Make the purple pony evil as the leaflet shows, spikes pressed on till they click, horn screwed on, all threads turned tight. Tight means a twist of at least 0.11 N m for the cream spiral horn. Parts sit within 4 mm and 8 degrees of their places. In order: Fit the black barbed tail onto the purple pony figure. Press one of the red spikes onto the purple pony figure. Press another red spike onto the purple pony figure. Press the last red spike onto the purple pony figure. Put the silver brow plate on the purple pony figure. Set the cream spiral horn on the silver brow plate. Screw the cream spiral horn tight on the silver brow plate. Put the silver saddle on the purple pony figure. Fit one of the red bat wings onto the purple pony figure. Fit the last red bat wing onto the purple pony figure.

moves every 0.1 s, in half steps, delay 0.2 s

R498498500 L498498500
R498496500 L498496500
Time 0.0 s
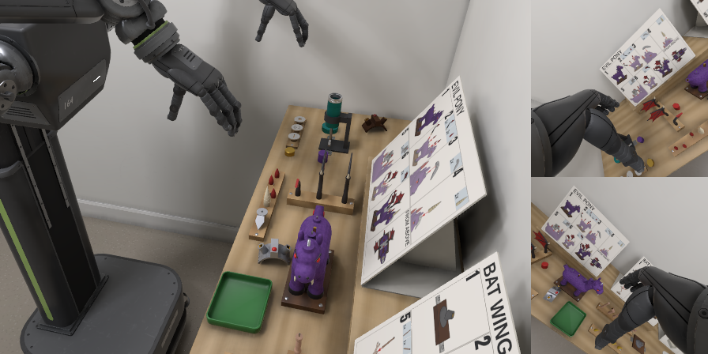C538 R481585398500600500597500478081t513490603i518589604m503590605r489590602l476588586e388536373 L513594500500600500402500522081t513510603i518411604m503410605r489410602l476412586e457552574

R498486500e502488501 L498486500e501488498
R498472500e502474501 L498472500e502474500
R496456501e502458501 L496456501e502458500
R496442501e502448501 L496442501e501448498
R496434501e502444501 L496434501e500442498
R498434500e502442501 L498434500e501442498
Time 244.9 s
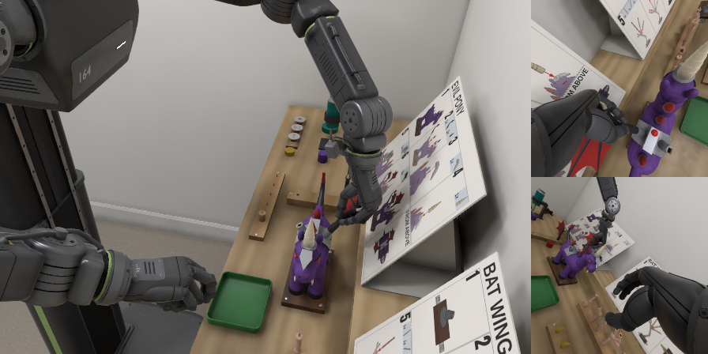C538 R479629349533594510590466527030t513518604i520560605m505561605r492534555l482532550e400546302 L542647412455588516435455561000t514465604i518452606m502454605r490459601l477458592e514560475

Lt500491496i499506498m501501499r500495501l499495501
Lt499506500i500494500m500492500r499485502l498488501
Lt499517501i499487500m500489500r498479502l499481500
Lt499520501i499486499m500486500r500485500l501483500
Lm502489500r501492499
Lt500506500m502494500r501496499l501494499
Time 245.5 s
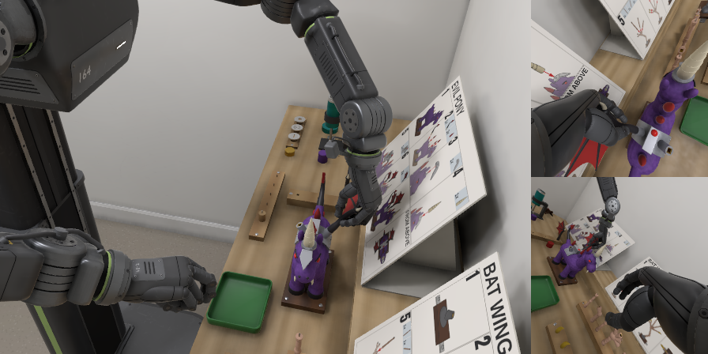C538 R479629349533594510590466527030t513518604i520560605m505561605r492534555l482532550e400546302 L542647412455588516435455561010t513470604i518447606m502447605r489446603l475448593e514560475

Li500499500
hold
Ll500499500
hold
hold
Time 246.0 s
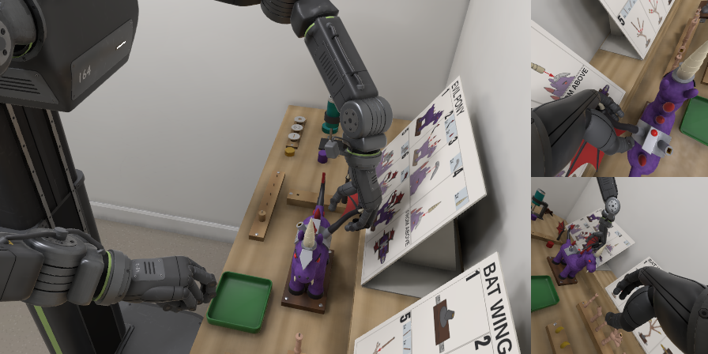C538 R479629349533594510590466527030t513518604i520560605m505561605r492534555l482532550e400546302 L542647412455588516435455561034t513484604i518437605m504437605r489437602l477435592e514560475

hold
L504490499
L512478497e501488487
L527456491
L539436490t500499500r500501500
L551426497499498496500t499500500m500501500
L555428514500494492500t499500500i500499500m499500500l500501500
L547460552502486483500t500495500i500502500m500501500
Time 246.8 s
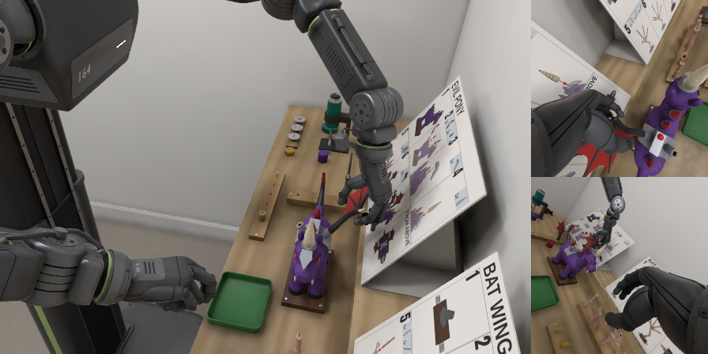C538 R479629349533594510590466527030t513518604i520560605m505561605r492534555l482532550e400546302 L547640410455588516435455561034t513484604i518437605m504437605r489437602l477435592e514558474

L529498587504480474500t500498500m500502500r500502500l500502500e506462569
R497498503498500499500 L514532614504478470500i500501500m500501500r500504500l500504500e503472588
L502548626503476470500t501492498i500504499m500503499r500503500l500503500e496490600
L498556627503478470500t500501500i500501500m500501500e487522609
L496558627503476470500t501493499i500503500m500502500e480538611
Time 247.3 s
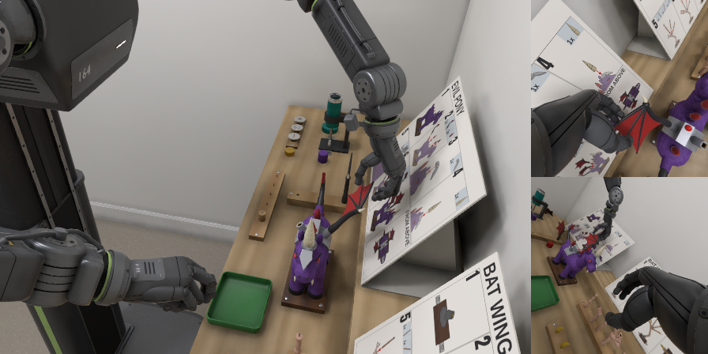C538 R479629349533594510590466527030t513518604i520560605m505561605r492534555l482532550e400546302 L555637422466593514423464553030t513481604i518439605m504439605r489440602l477438592e515551482

L498558627502476468500t500503501i500500501e475538602
L500556626504476468500t500497500i500501500e471536593
R499498502 L500556626504476468500t500490498i500505499m500503500e467536585
L500558624504476468500t500502500i500501500m500501500e463544578
L498556618504478470500
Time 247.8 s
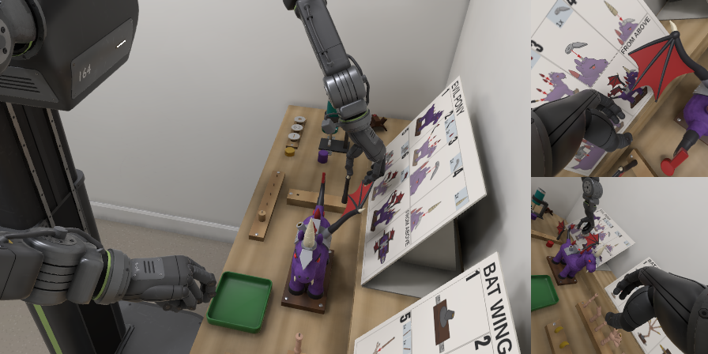C538 R479629349533594510590466527030t513518604i520560605m505561605r492534555l482532550e400546302 L556648447484598511410481539023t513477604i518441605m503441605r489441602l477439592e511556503

R498498501 L499550608503480472500
L499538583503484479500i500499500
L499526558502488485500i500499500
L499514533
hold
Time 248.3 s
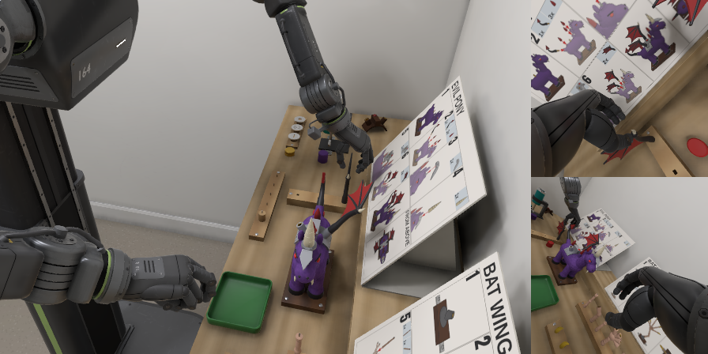C538 R479629349533594510590466527030t513518604i520560605m505561605r492534555l482532550e400546302 L557658468500599512403497525025t513479604i518442605m504442605r489441602l477439592e504564517

hold
L499500502499500498500
hold
hold
hold
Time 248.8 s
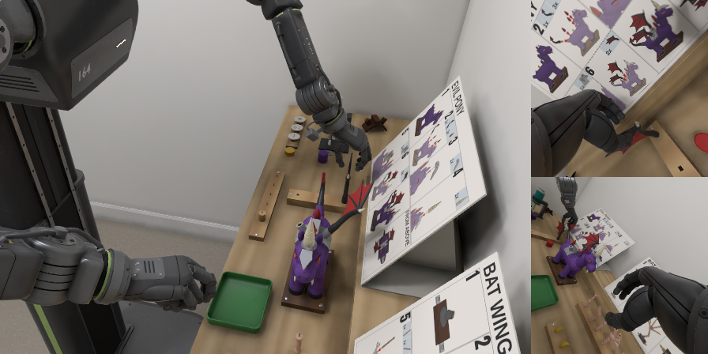C538 R479629349533594510590466527030t513518604i520560605m505561605r492534555l482532550e400546302 L557660471503599513403500523025t513480604i518442605m504442605r489441602l477439592e502566519

hold
hold
hold
L499500498
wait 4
L496510501
L496522501
L496546501
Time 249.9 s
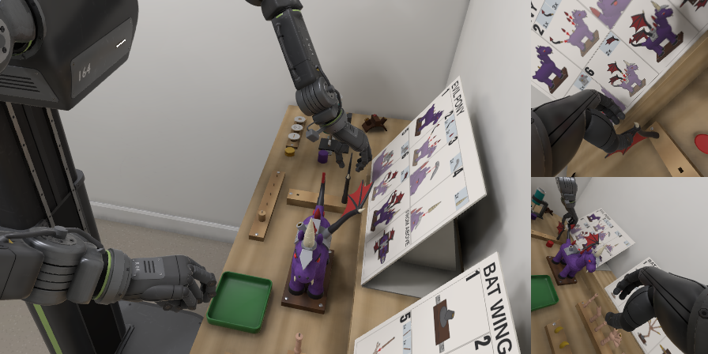C538 R479629349533594510590466527030t513518604i520560605m505561605r492534555l482532550e400546302 L557660471503599513403500523025t513480604i518442605m504442605r489441602l477439592e502566519

L496564501e503540470
L496572501
L496570501
L496558501
L498542501501498498500
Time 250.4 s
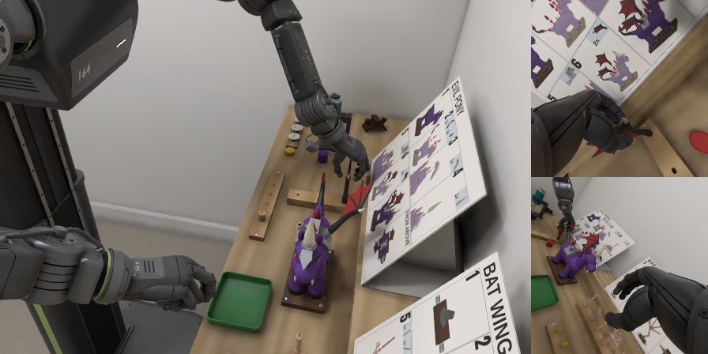C538 R479629349533594510590466527030t513518604i520560605m505561605r492534555l482532550e400546302 L556669470503599513403500523025t513480604i518441605m504442605r489441602l477439592e502572515

L498524501
hold
L498504501500500500500
L498500501t500499500i500502500m500502500r500503500l500503500
L498500501t500496500i500504500m500504500r500505500l500505500
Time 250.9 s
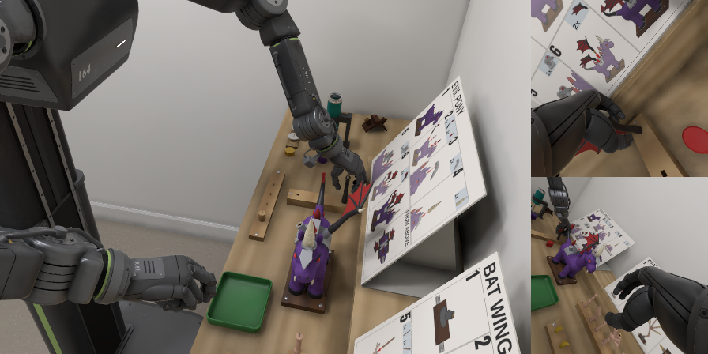C538 R479629349533594510590466527030t513518604i520560605m505561605r492534555l482532550e400546302 L556677470504599513403500523025t513480604i518441605m504442605r489441602l477439592e501578511

Li500504500r500505500l500505500
Li500505500m500504500r500505500l500505500
Lt500497500i500505500m500504500r500505500l500505500
Li500505500m500504500r500505500l500505500
Lt500497500i500505500m500504500r500505500l500505500
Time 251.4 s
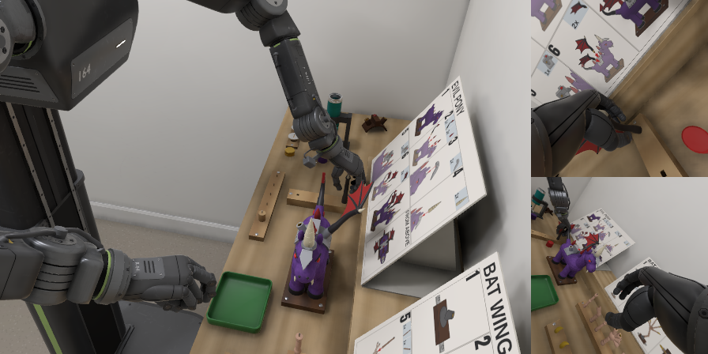C538 R479629349533594510590466527030t513518604i520560605m505561605r492534555l482532550e400546302 L556677470503599513403500523018t513476604i518446605m504446605r489446602l477444592e501578511

Lt499497500i500504500m500504500
Lt499497500i500503500m500504500
Lt500497500
hold
Lt501493498i499504498m500501499r500505500l500505500
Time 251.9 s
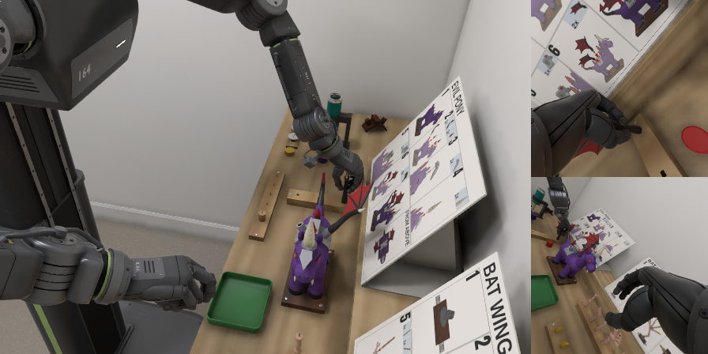C538 R479629349533594510590466527030t513518604i520560605m505561605r492534555l482532550e400546302 L556677470503599513403500523008t513473604i518452605m504452605r489452602l477451592e501578511

Lt501486495i499508497m500503498
Lt502481492i499511495m500505497
Lt501485494i500509497m500504498r501504498
Lt501487495r501504498l501501500
Lt500486495i499509497m501504499
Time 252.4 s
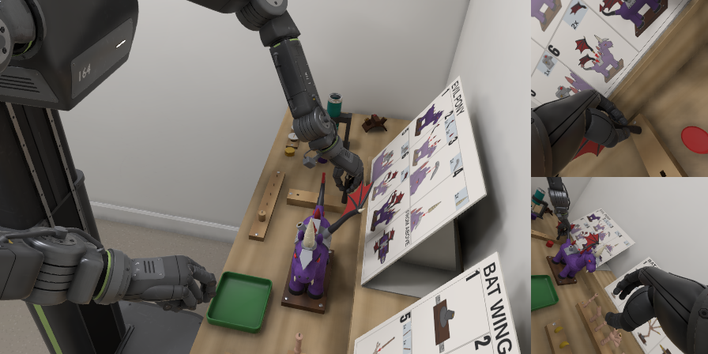C538 R479629349533594510590466527030t513518604i520560605m505561605r492534555l482532550e400546302 L556677470503599513403500523004t513470604i517454605m503453604r489455603l476455592e501578511

Lt500484494i499510496m501505498
Lt501483493
L499500502
Lt500484494i499508497m500505498
L499500502
hold
Lt500485495m500504498
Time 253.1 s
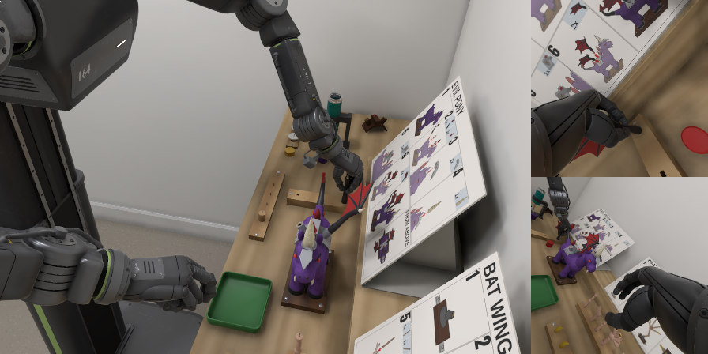C538 R479629349533594510590466527030t513518604i520560605m505561605r492534555l482532550e400546302 L556677470503599513403500523003t514470604i519455605m504453605r490456602l477456592e501578511

Lt499486495i498507497
L499494502t499487495
L499484502t499488495i499506497r500503499
L496462501499500498500t499489496m500503499
L489434499499500496500e502458532
L468416488497502490500t500486495i499507498m500504498r501504498e497452544
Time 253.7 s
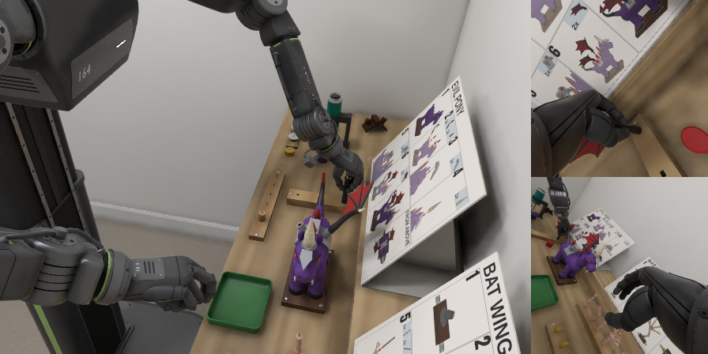C538 R479629349533594510590466527030t513518604i520560605m505561605r492534555l482532550e400546302 L556676470503599513403500523004t513470604i518455605m503453605r489456603l477456592e501578511

L438416471498506484500i499506498
L415420454496508476500t500485494i499507497m501505497
L402424441495510472500t499487495r500501500
L397430432494510469500
L400434425494510469500e490518503
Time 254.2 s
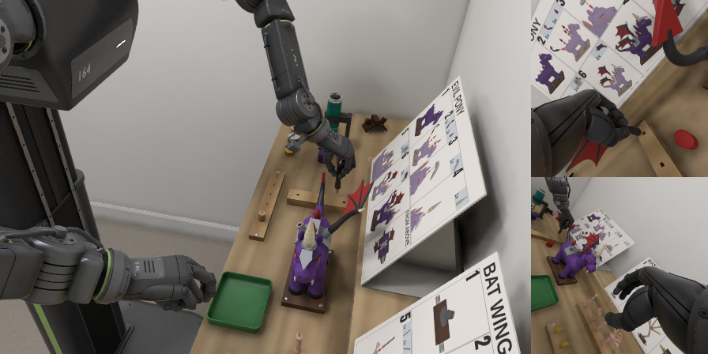C538 R479629349533594510590466527030t513518604i520560605m505561605r492534555l482532550e400546303 L549663467511599512403508525002t513469604i517455605m503453605r490458602l477456592e500571519

L403442416492510469500t499486494i500508497m500506497r500502499e501528481
L411446406492510469500
L418456400492510469500e491570459
L428462399492510471500e446614475
L436468405493508475500t499486495m501508497r501502499l500501500e405646484
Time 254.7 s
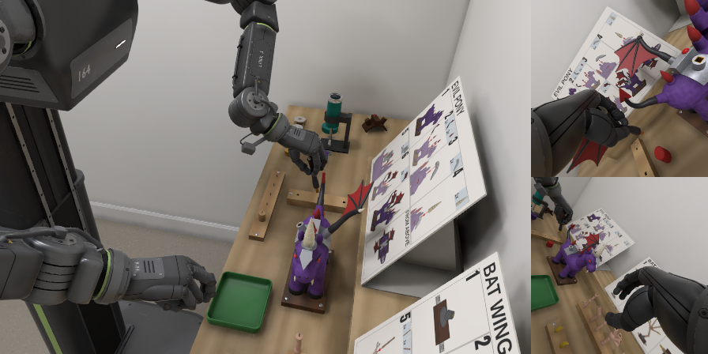C538 R479629349533594510590466527030t513518604i520560605m505561605r492534555l482532550e400546302 L530649450534594506410530531001t513468603i518456604m503453605r489458602l477456592e498574520

L439468409495508472500e378658478
L439468409494506470500e375646458
L438468407494506470500t498488495i498505498m501507496r500501499e389624440
L442472408494506470500t498489496m501506497e405598432
L460486428496506478500t498491497i499504499e429568442
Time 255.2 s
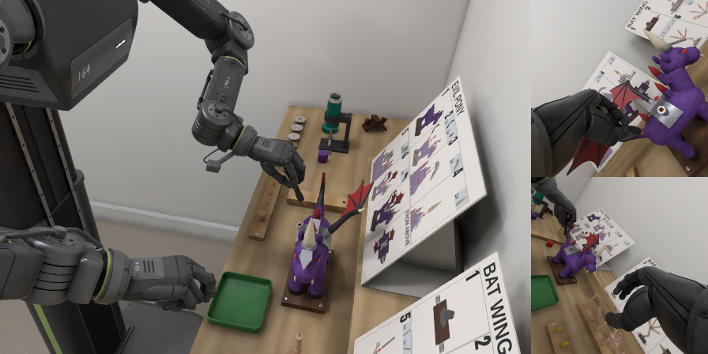C538 R478629349533594510590466527030t513518604i520560605m505561605r492534555l482532550e400546302 L519643432549587501418545535001t513468604i519456604m503453606r490458602l477457592e483599514

L481502453t498491497r500500501e450542461
L494510479m500506497r500499500
L500510494t498494498i500501500m500505498r500499500
Lt498495498i500499500r500501500
L499500502499500498500t498496499r501500500
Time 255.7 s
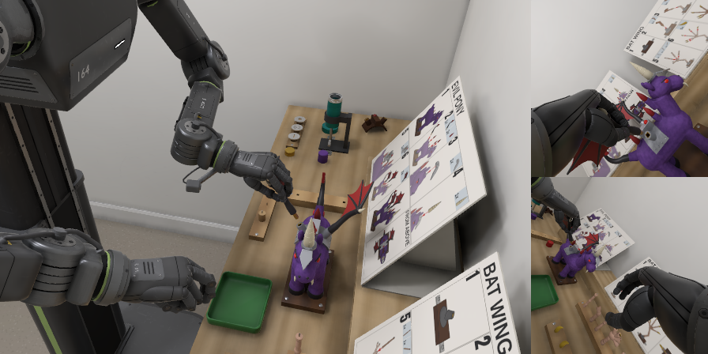C538 R478629348533594510590466527030t513518604i520560605m505561605r492534555l482532550e400546302 L513640418560580497426556536002t512469604i518457605m504452606r489457602l477457592e470613505

hold
Lm501506497r500501500
L499500502t498494498r499500500
hold
L500502500502502501500e496504499
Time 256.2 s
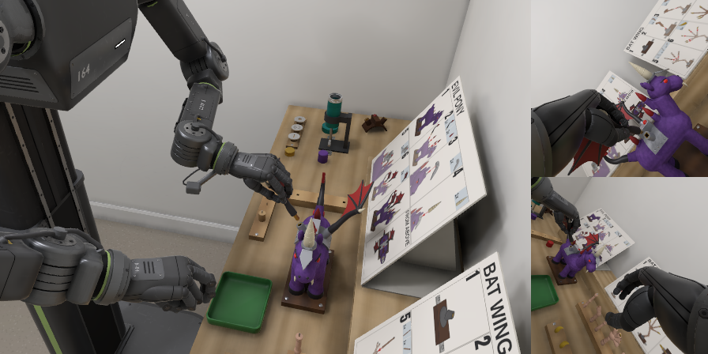C538 R479629349533594510590466527030t513518604i520560605m505561605r492534555l482532550e400546302 L513641418560580497426557536003t512470604i518456605m504452606r490457602l477457592e469613504

L500502500505502503500m500506497r500501500e491506498
L499504498510504506500t499493498e488508495
L499506498512506505500i500501500
L502506499512504505500e488506495
L502504499509504504500r500501500
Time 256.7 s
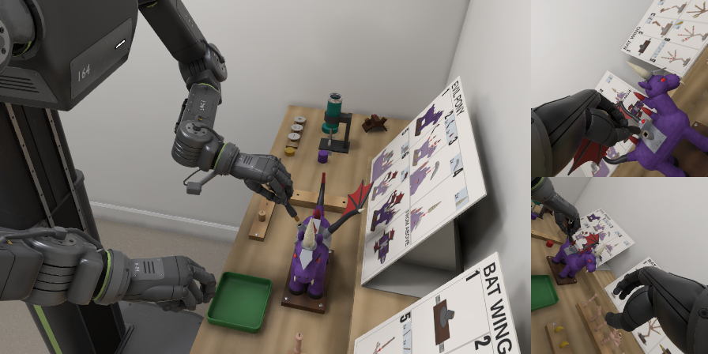C538 R479629349533594510590466527030t513518604i520560605m505561605r492534555l482532550e400546302 L513642418559581499426554539003t512470604i518456605m503452605r489458602l477457592e468614504

hold
hold
Lt499494498i499500500m500505498
Lr501501500
hold
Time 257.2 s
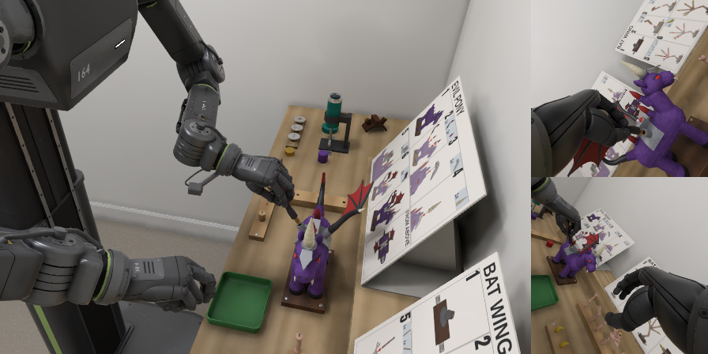C538 R479629349533594510590466527030t513518604i520560605m505561605r492534555l482532550e400546302 L513642417557582502426551543003t512470604i518456605m503452605r489458602l477457592e467614503

Lt498495498
Le490504501
L499498502499502502500
L499500504499502504500t499494498m501506497e482506503
L499498504499504504500t499493498i500501500e483506505
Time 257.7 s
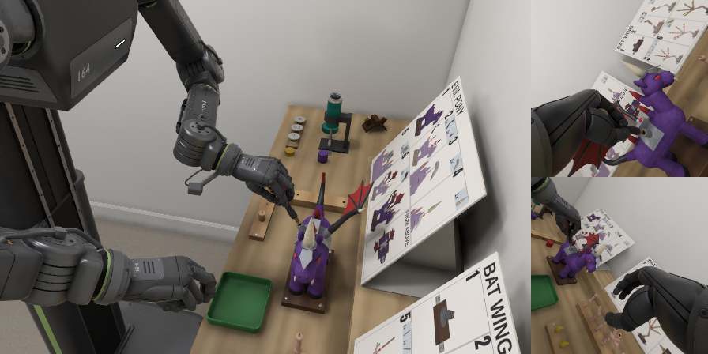C538 R479629349533594510590466527030t513518604i520560605m505561605r492534555l482532550e400546302 L513642417557582502426551543003t512470604i517455605m503453606r490459602l477457592e467614503

L501502504t499492497i500502499e480508501
L502504501501502502500e479508499
L506510500e480508495
L508514500t499491497r500501499e481508492
L508516500t499489496i500503499m501507496e486508493
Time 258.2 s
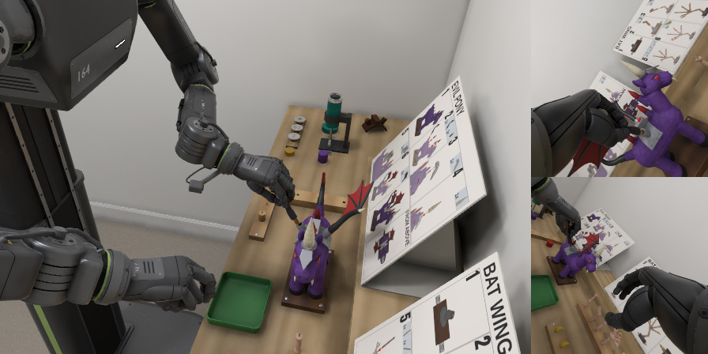C538 R479629349533594510590466527030t513518604i520560605m505561605r492534555l482532550e400546302 L514643417555584500425549545003t512470604i517456605m503453605r490459602l477457592e463616504

L508516500t499488496
L509518502t499487495i500503499m501508496l500501500
L513520501t500486495i500504499
Lt500485494
Lt500485494m500509496
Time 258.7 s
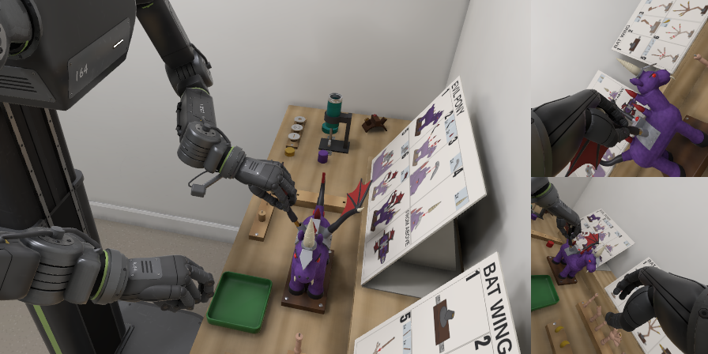C538 R478629349533594510590465527030t513518604i520560605m505561605r492534555l482532550e400546302 L515645417555583500425549545002t512469604i518457604m504453605r490459602l477458592e460617503

Li499501500
Lt499486495
hold
Lt499488496m500508497
L503506505t499490497i500500499m500507497
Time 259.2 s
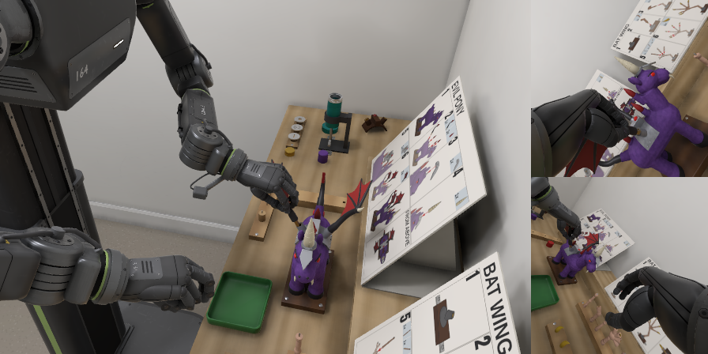C538 R478629349533594510590465527030t513518604i520560605m505561605r492534555l482532550e400546302 L515646417555584500425549545000t513468603i517458605m504452605r490459602l477458592e460617502

L500498506i500499500
L497494505501502498500t498492497
L494492502505504495500m501509496
L492492500508508492500t497494498m501508496
L491494498510508491500t497496499i500499500m501508497
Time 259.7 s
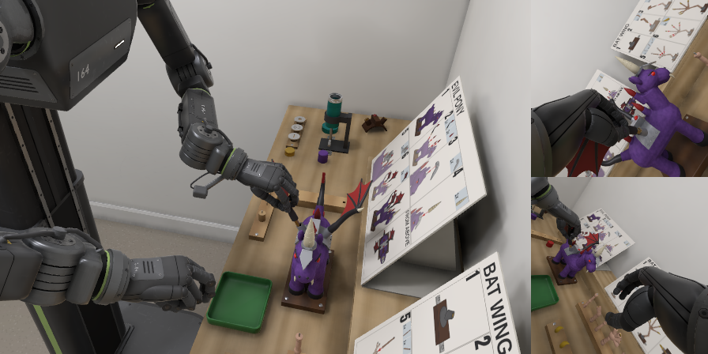C538 R478629349533594510590466527030t513518604i520560605m505561605r492534555l482532550e400546302 L515646417555583500426549545001t513468604i517457605m503452605r490459602l477458592e460617503

L492496500508508492500
hold
Li500502499m500505497r500499500
L499498502t498494498m500504498
Lt498495498
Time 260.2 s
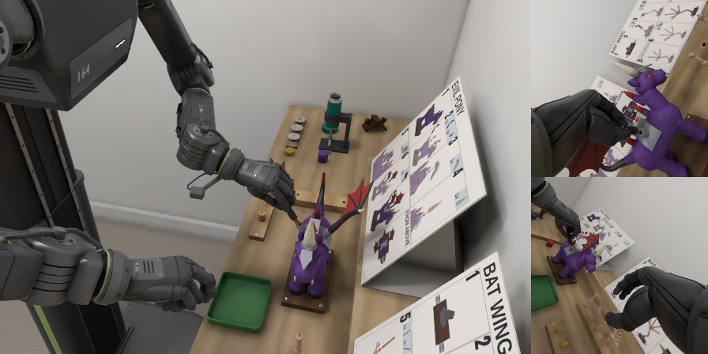C538 R478629349533594510590466527030t513518604i520560605m505561605r492534555l482532550e400546302 L514645417559581502430550551003t513470604i517456605m503453605r490459601l477458592e461617503

hold
hold
Lt498493498i500501500m501505498
Lt498492498i500502500
L499500504m501506497
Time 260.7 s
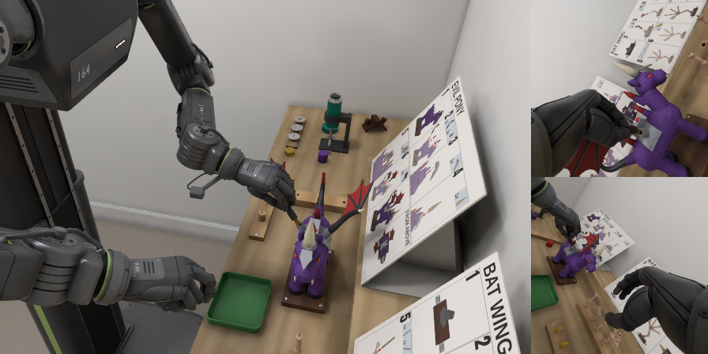C538 R479629349533594510590466527030t513518604i520560605m505561605r492534555l482532550e400546302 L514645417559580502430550552002t513470604i517458604m503453605r490458602l477458592e461617503

hold
Lt498494498i500500499m500505498
Lt498496498i500499500r500499500
Lt498496499i500498501m500504499
Lm500505498
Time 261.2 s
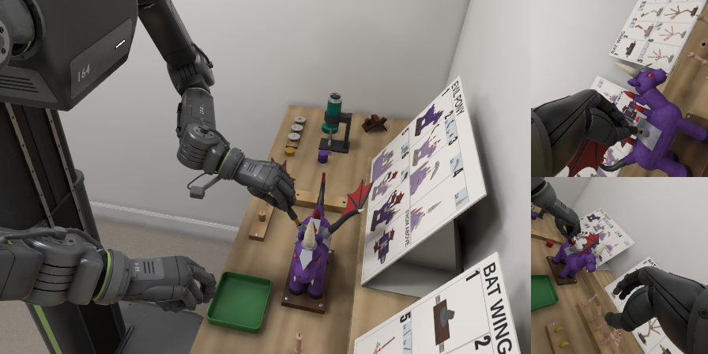C538 R479629349533594510590466527030t513518604i520560605m505561605r492534555l482532550e400546302 L514645417559580502430550552001t513470604i517459604m504452605r490458602l477458592e461617504

Li500501500
L498498501502498499500t499497499i500500499m500504498r500499500
L498498501504494501500
L499496498509490502500i500499500
L499496496511486503500t499496499e475518461
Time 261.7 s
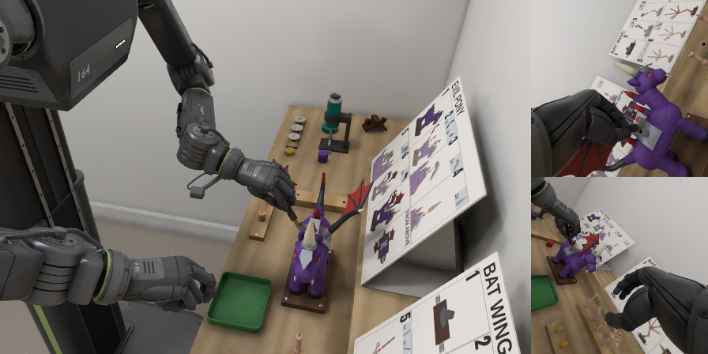C538 R479629349533594510590466527030t513518604i520560605m505561605r492534555l482532550e400546302 L514645417559580503430550551003t513471605i517458604m503453606r490457601l477458592e461617503

L499496496511484503500t501499501i500496502m500498501r500496501l500495500
L499498498509486502500t501500501i500496501l498493500e463520462
L500498500506490500500l500496500
Ll500497500
hold
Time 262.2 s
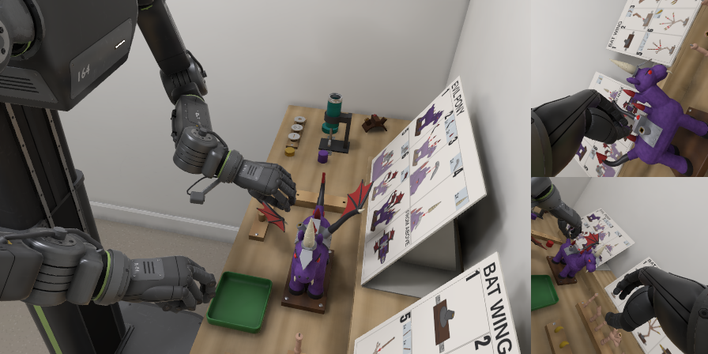C538 R478629349533594510590466527030t513518604i520560605m505561605r492534555l482532550e400546302 L515644416557581513425545548001t512468605i517454605m503454605r490453602l476453592e457619497

hold
Ll500499500
hold
hold
L491490504e483504498
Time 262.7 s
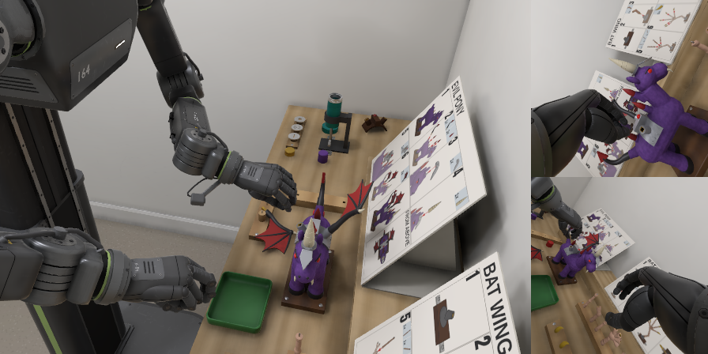C538 R479629349533594510590466527030t513518604i520560605m505561605r492534555l482532550e400546302 L515644416557581515424545548002t513468605i517453605m503453605r490453603l477451592e455620495

L485478506500502500500t500502500i500498500m500498500r500498500l500498500e467506499
L478470510501506502500t500504500i500496500m500496500r500496500l500496500e454506506
L475470515499514504500t500502500i500498500m500498500r500498500l500498500e456502520
L481486522500524508500t500507500i500494500m500494500r500494500l500494500e479492545
L488506526499536513500t500502500i500498500m500498500r500498500l500498500
L497522530500542515500t500507500i500493500m500493500r500493500l500493500
